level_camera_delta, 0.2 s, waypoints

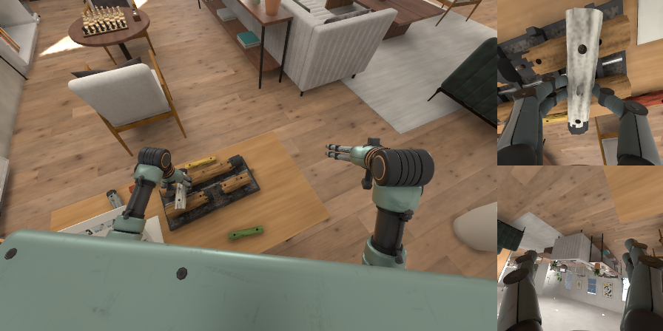R 324 469 324, 19 72 66, -98 16 11, 126, tips 0 -75 146, 12 74 147, -12 74 147. L -285 718 305, 1 100 1, -99 1 -12, 32, tips 0 24 144, 12 -24 146, -12 -24 146. Base. Camera 847, 0 87 50, 100 0 0

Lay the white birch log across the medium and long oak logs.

R500500501500500500500m500500500 L500510501500500500485t500472488i500523492m500523492 B500500500
